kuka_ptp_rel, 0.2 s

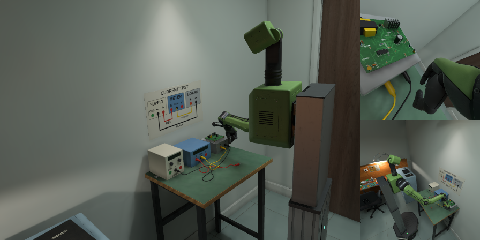R joints 27 34 64 -91 61, 491 -520 64, -20 11 -97, 16 -98 -15, 8, tips 17 31 106, 18 63 108, 6 44 74, -10 40 66. Torso joints 768. Base. Camera -293 1075 801, 58 -76 -29, -81 -58 -8

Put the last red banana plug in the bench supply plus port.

PTP_REL {A1 2.36, A2 -0.69, A3 -1.69, A4 -3.91, A5 -13.85}
GRIP(8.1)
